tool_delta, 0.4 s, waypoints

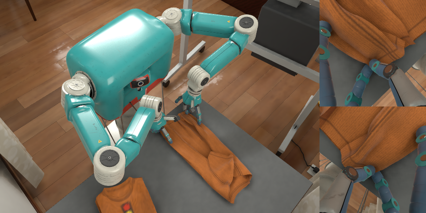R -6 1046 635, 13 98 11, -77 17 -62, 0, tips 0 -5 123, 79 0 121, 0 5 125, -84 0 118. L 123 1046 727, -14 98 -12, -77 -18 -62, 0, tips 0 2 124, 76 0 122, 0 -8 125, -75 0 122. Base. Camera 1841, 0 81 59, 100 0 0

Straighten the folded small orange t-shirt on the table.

R499500495499500500500t500516489i499500501m500473480r500500500 L496501494499500500500t500481487i499500500m500528480r500500500 B501500500
